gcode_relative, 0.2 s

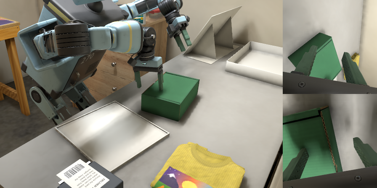R 473 -120 81, 16 1 -99, -99 1 -16, 88. L 534 122 190, 61 -34 -72, 55 -47 69, 50. Base. Camera 859 -1009 591, -37 79 -49, 90 44 3

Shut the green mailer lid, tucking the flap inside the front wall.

T1 G91 G1 X-0.3 Y-0.5 Z-2.1 A0.1 B0.2 C0.0 S88.4
